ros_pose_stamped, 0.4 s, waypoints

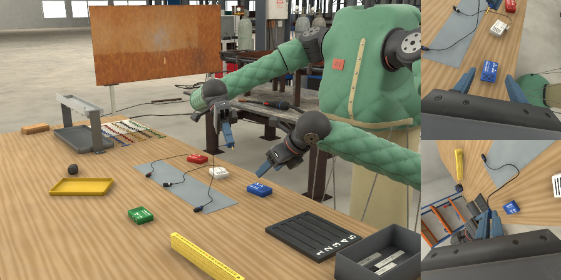R 765 93 993, 22 77 -60, -30 -54 -79, 7. L 718 220 935, 11 -67 -73, -99 -16 0, 66. Camera 1443 1082 1369, -50 -81 -29, -85 53 -2
right_pose: {position: {x: 0.7645, y: 0.0932, z: 0.9933}, orientation: {x: -0.876, y: 0.186, z: -0.034, w: 0.444}}
right_gripper: {position: 0.0066}
left_pose: {position: {x: 0.7178, y: 0.2202, z: 0.9347}, orientation: {x: 0.708, y: -0.603, z: 0.280, w: 0.238}}
left_gripper: {position: 0.0660}

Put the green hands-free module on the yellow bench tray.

right_pose: {position: {x: 0.7646, y: 0.0930, z: 0.9930}, orientation: {x: -0.876, y: 0.186, z: -0.034, w: 0.445}}
right_gripper: {position: 0.0000}
left_pose: {position: {x: 0.7595, y: 0.2131, z: 0.9691}, orientation: {x: 0.772, y: -0.539, z: 0.265, w: 0.206}}
left_gripper: {position: 0.0910}
